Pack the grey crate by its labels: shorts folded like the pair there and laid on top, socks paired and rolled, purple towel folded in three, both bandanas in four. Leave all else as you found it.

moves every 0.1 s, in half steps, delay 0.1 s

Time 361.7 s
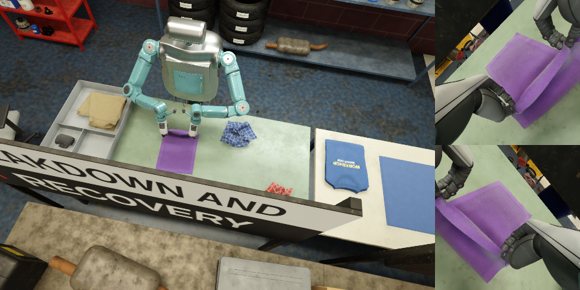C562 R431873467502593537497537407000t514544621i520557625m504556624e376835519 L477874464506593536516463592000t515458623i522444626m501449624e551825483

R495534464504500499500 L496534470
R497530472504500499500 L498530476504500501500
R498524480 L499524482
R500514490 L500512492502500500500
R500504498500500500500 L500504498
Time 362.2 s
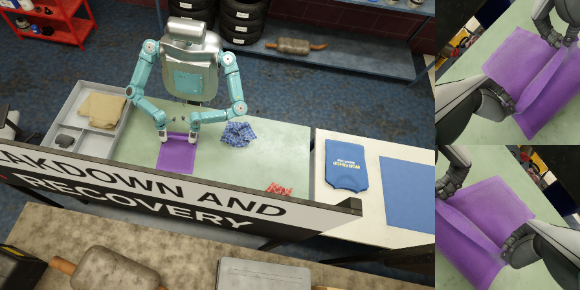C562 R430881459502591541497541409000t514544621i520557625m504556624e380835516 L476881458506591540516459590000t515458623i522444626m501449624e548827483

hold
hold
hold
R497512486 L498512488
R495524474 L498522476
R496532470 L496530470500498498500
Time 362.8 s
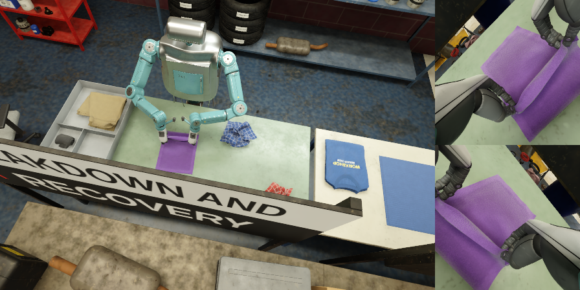C562 R430882458502591540497541409000t514544621i520557625m504556624e381835515 L476882457507591540516459590000t515458623i522444626m501449624e547827483

R499532472 L497532472
R498528478 L498528478
R497522482498500500500t505526486 L497522482496500501500t505469483m503510495
R498512490488500502500t504519492i500482493m501492497 L498512490486500503500t503477489i498519491m503506497
R499504496476500502500t502503499i500494497m500499499 L499504496478500504500t501492497i499508496m502501499
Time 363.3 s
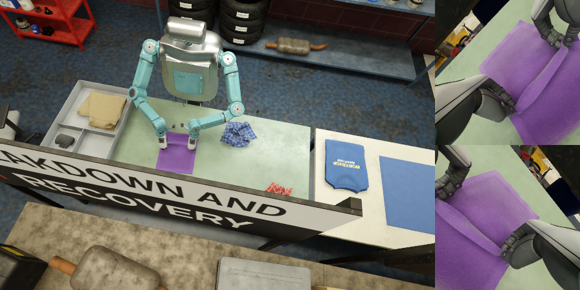C562 R429889452502591541497541409000t514544621i520557625m504556624e385835513 L475889451507592539515460590000t515458623i522445626m501449624e543829483

R500500500472500501500t501491503i500502500m500504501 L502500500472500505500t500507501i499496499m501492501
R500498498471500499500t500490503 L500500498471500506500t500506501i499500499m501495501
R499500496472500501500t500485502i499506500m500507500 L499500496471500506500t500512501i499495499m502490500
R501500496472500501500t500493501i500503500m500503500 L499500496472500505500t500508501i500498500m502495500
R501500496476500500500t500493500i500507500m500506500 L499500496476500504500t500512500i500493500m501493500
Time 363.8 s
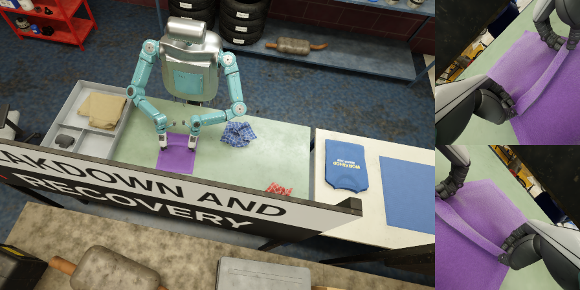C562 R429890450500598518496518402011t515534624i521560625m504560625e380839520 L475890449503599517516483597007t515464624i521442625m504441625e548831486

R499500496480500500500t500499500i500502500m500502500e486506515 L499500496482500503500t500507500i500497500m500498500
R499500494482500501500t500494500i500506500m500506500 L499500494484500503500t500508499i500492500m500494500
R501500494484500501500t500498500i500502500m500502500 L499500494484500503500t500503500i500496500m500497500
R501500494484500501500t500493500i500507500m500507500 L499500494484500503500t500508500i500492500m500493500
R499498494486500501500 L499500494484500503500
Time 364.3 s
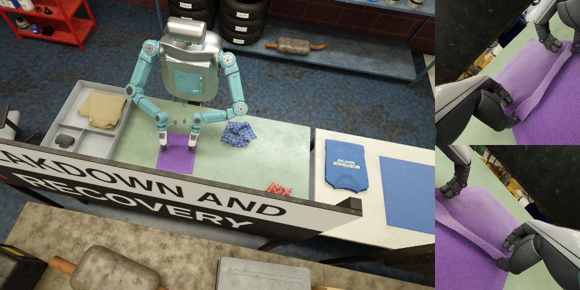C562 R429890448500600499497499400026t515526625i521567625m504567625e378841524 L475890447500600499517501599028t515476624i521433625m505433625e550834489

R497498486490500500500 L497498486t500506500
R498500480 L496500480
R500498476 L495498474t501501500
R501494475 L495496474t501499500
R500488476 L496486478t501498500
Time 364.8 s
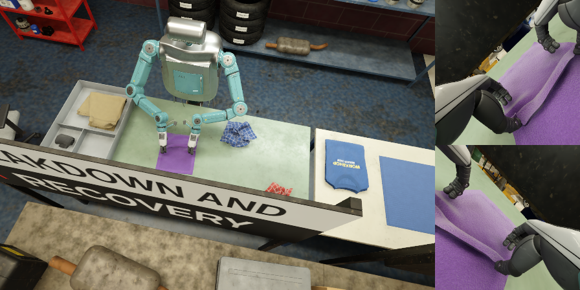C562 R429890443500600492496492400036t515521625i521572625m504572625e378841524 L474889442499600492517508598040t515483624i521428625m504428625e550834489

R498480480 L497480482t500497500
R499470484 L497470484t500497500
R500464488 L497464486t500497500
R500462490 L498462490e501480486
R501466494 L501466494
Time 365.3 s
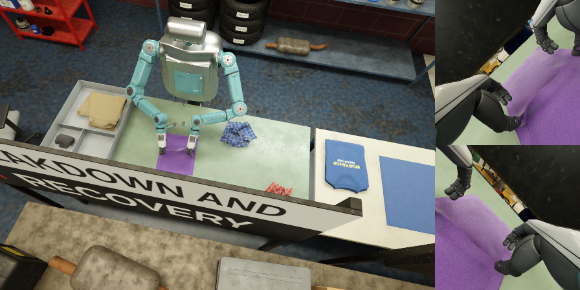C562 R429883438500600492497492400036t515521625i521572625m504572625e379839520 L473883438498600492517508598037t516480624i521428625m504428625e549832487

R499478496 L499478496
hold
hold
R500500500
hold
R499500492 L500500492t499500500m500499500
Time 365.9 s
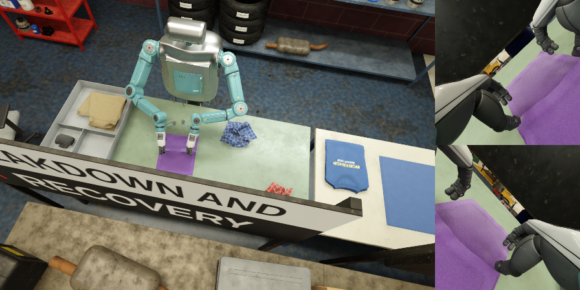C562 R429879437500600492496492400036t515521625i521572625m504572625e379837519 L473878437499600492517508598036t516479624i521428625m504428625e549829485

R494500479502500500500 L501500473
R486500460t500498500i500502500m500502500 L501500453t500501500i500498500m500498500
R481502444502502500500e515476471 L500502437502500500500
R483504440t500498500i500502500m500502500 L499504429t500502500i500498500m500498500
R483504442502502500500 L499504431502498500500t500502500
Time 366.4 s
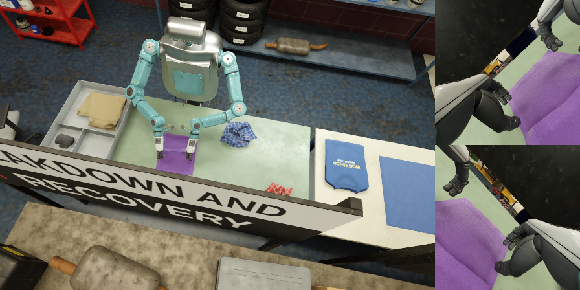C562 R426879428500600493496493400039t515520624i521574625m504574625e381835515 L473879426499600493517507598038t515480624i521426625m504426625e546827483

R486508446t500498500i500502500m500502500 L498506437t500503500i500498500m500498500
R488508449502500500500 L498508443
R493516452 L497518450502500500500
R494528456502502502500 L495528454
R495538464502502502500 L495536464502498500500
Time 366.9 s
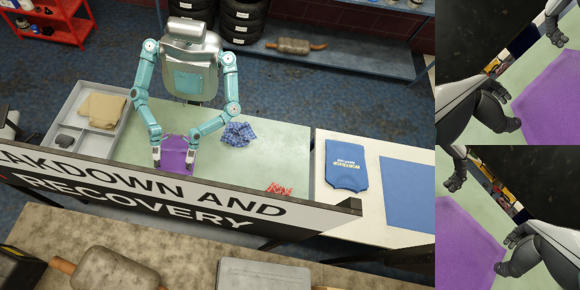C562 R423882415500600496495496400043t515518624i521576625m504576625e390829507 L473882411500600495516505599043t515483624i521424625m504424625e537825480

R498538476502500500500 L498538476502498500500
R497528486 L499530486
R499514496500500500500
hold
R500500500
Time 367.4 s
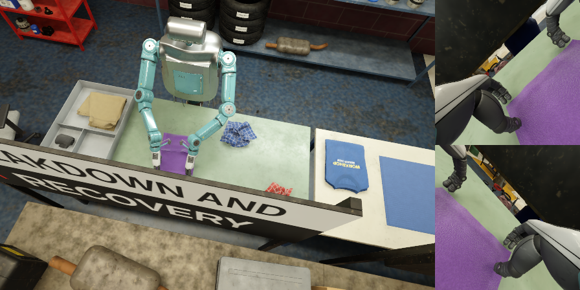C562 R423889410500600497495497400043t515518624i521576625m504576625e399827503 L472889406500600497515503599043t515483624i521424625m504424625e529826480

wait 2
R500502500 L500502500
R500508500 L500510500
R500518500 L500518500
R500522500 L500522500502502500500
R500522500 L500522500
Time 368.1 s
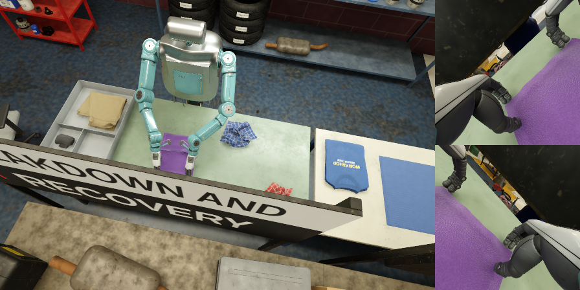C562 R423891410500600497495497400043t515518624i521576625m504576625e400827503 L472891406500600496515504599043t515483624i521424625m504424625e529827480

R500516500 L498516500
Rt501500500 L500514500
R498512500
R498510500t502500500 L502510500
Li500500501
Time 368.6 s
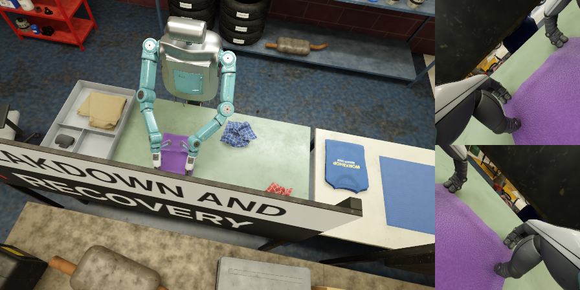C562 R423892410500600497495497400043t514517624i521576625m504576625e402827502 L472893406500600497516503599043t514483624i521424625m504424625e527827481

Rt502502500i500498500m500498500 Lt501497501i500502501m500502501
R500508500t502509499i500494499 L502508500t501494500i500503500m500502500
Rt502519497i499488498m500494499 Lt502483498i500510498m500505499
R498508500t503526494i499484497m500492498 Lt503475494i500515496m500508497
Rt502523494i500486497m500491498 Lt502478494i500514497m500508498
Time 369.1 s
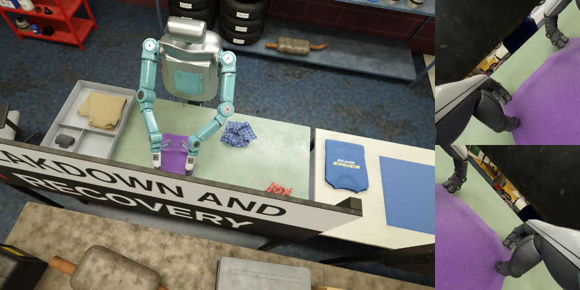C562 R423893410500600497495497400032t515525623i521570624m504573625e402827502 L472893406500600497516503599035t514478624i521428625m504427625e527827481

Rt501511497i500492498m500493499 Lt501489497i500507499m500506499
R498506500t500501500i500497499 L500504502t500499501
Rt499496502i500500501m500500501 L500506502t500503502i500500501m500502501
R500506502t498486504i500508502m500502502 L500508502500500500500i500501501m500502501
R498508502500500500500t498485505i501507503m500503503 Lt500502501m500503500
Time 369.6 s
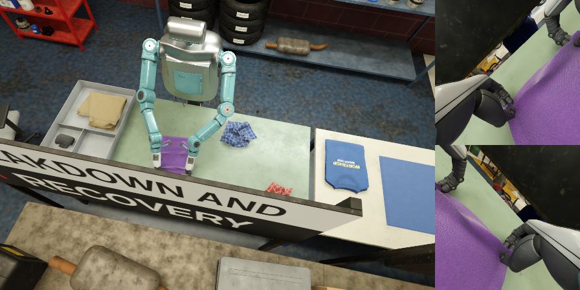C562 R423893410500600497495497400007t517540620i521561623m504564623e402827503 L472893406500600497516503599008t516460621i521439623m504435623e527827481

Rt499490503i500504502m500501502 L502510502500500500500t500500501i500502500m500503500
R496510503500502500500t500500501 Lt500496500i500505499m500504500
Rt501512497i500492498m500497499 L502510502500500500500t501493498i500506498m500504499
R498512502500500500500t503524492i499485495m500493497 Lt502483493i499513495m500508497
R498510502t504531486i499479492m501489496 L502510502498498500500t502479491i499516494m500509497
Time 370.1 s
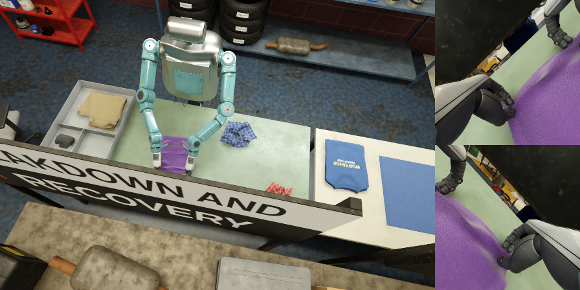C562 R423893410500600496495496400016t515534623i521564625m504565625e401828503 L472893406499600496516504599006t516460622i521440624m504438624e528827481

R498508502498500500500 Lt503477489i499517493m500509497
Rt503523488i500483493m500492497 L502510502498500500500t503476488i499518492m500509497
R498508500498500500500m500492497 Lt503475488i499519492m500510497
R498508500498500500500t503523488i499482493 L502510502498500498500
Rt502524488m501491497 Lt504475487i502520492m501510496
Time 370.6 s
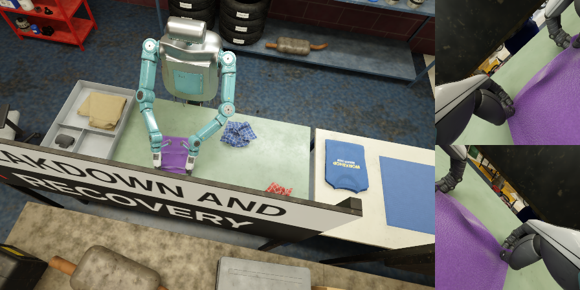C562 R423893410500600493495493400001t517544621i522559624m504560623e400829504 L472893406498600494516507598001t515458621i518441624m504441624e529828481

Ri499481492 Lt504474487i503521492m501510496
Ri500480492 Li501521491m501511496
R498510500t503525487m500491496 L500510502t502473486
Lt502471485i491517492m500512494
R496510503m500491496 L502508502i491515493m501511495
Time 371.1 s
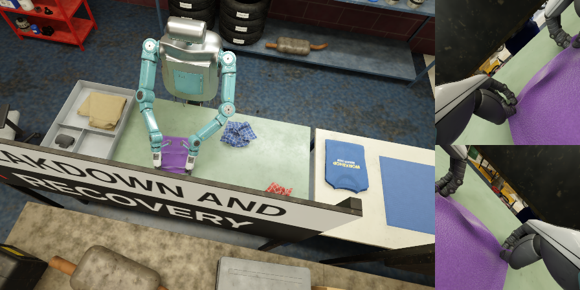C562 R423893410500600492495492400001t517544621i520560624m504559624e400829504 L472893406499600492516508598000t517459622i529447623m504443624e529828481

hold
Ri501479491 Li491516493m501512495
Lt504471485i492518492m500511495
Li493519491
Ri494481492m501490497 L504510499i495521490m500511495
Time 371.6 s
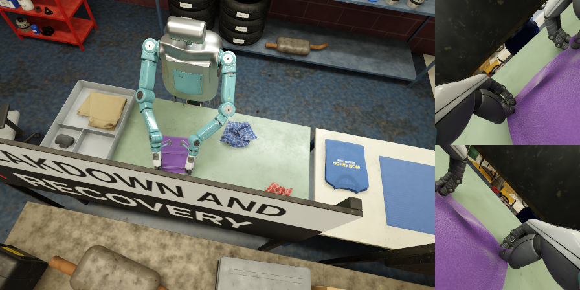C562 R423893410500600492495492400000t520544621i526559624m504559623e400829504 L472893406499600493516508598000t514456622i524445625m504445624e529828481

Rt500526487
R498504502 L504504499m501511495
R496496503500502502500t503526486i499479490m500491496 L504494501500500500500t506472485
R497482505498502500500t503526486i501477490m500490496 L505480503496500501500
R500464508496500501500 L504466509494498499500m501511495
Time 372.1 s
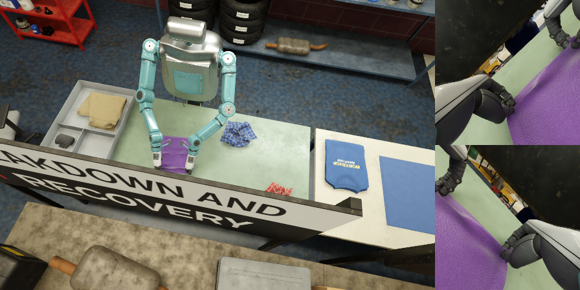C562 R423892410499600492495492400000t516544622i517560625m504558624e399829504 L472892406498600493516508598000t514456622i523445625m504445625e530828481

R500454512494500501500 L503456514494498499500i496522489
R501454516492500501500 L501454516494500501500
R502458520492500500500 L502456520492500501500m500512494
R502458524494500499500 L503458526492500501500t506471485
R501460528494500501500 L504462532494500501500
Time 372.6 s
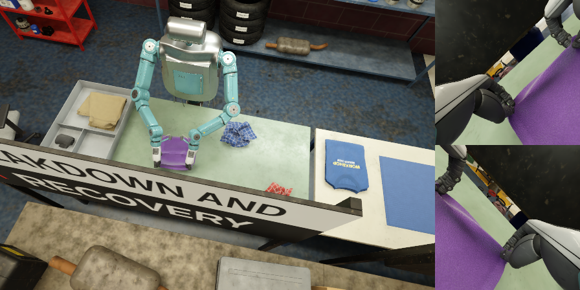C562 R423882413499599486495486401000t516544622i516560625m503558624e390832508 L472882410498599486515514598000t513456622i522445625m504445625e538828482

R502464532492500501500 L504466534494500501500
R503470536492500500500 L505472538492500501500i498523489e531498504
R505476538492500500500 L503476540490500502500i499517491
R504482542492500501500e470510526 L504480542490500502500
R504484544490500502500t504527486e471510528 L503484548492500501500
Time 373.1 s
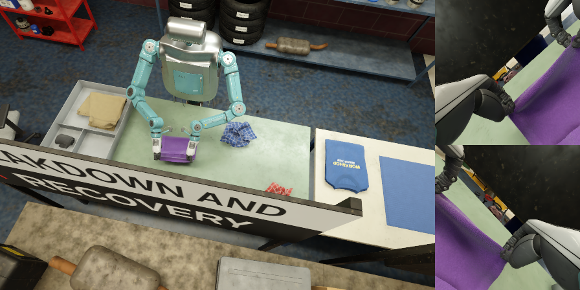C562 R424873422499598479495479402000t516544622i516560625m503558624e382835515 L473873419496598479515522596000t513454622i521450623m503445625e546828483

R505488548490500500500 L503488550492500501500
R505492548490500500500 L505494550492500500500
R505498546492500500500m501489495 L505500548490500500500
R505508546492500501500 L505508546492500501500
R504516544492500501500 L505516546492500501500
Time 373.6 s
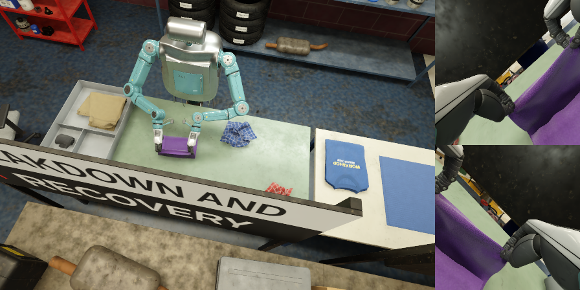C562 R425870434498596470495470405000t516545622i516561625m503558625e375839523 L474870431495595470515530594000t513454622i520449623m503445625e552831487

R506522544492500501500 L503522546492500501500e512518518
R506526542494500499500m502489495 L504526544492500501500
R505528540494500499500 L503528540494500501500
R503530536494500501500 L503530536494500499500
R502536532494500501500e496512531 L502536534494500499500
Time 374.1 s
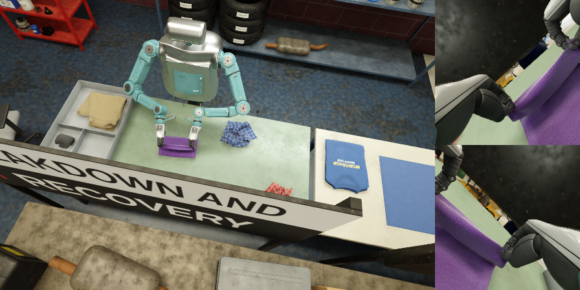C562 R426875445498593464495464407000t516545622i516561625m504559625e373844533 L475875443494593464514537592000t513454622i520449623m503445625e555836493

R503536526494500501500 L503536528
R504530520 L502530520498500500500
R502520512498500500500 L502520512498500500500
hold
L500502502
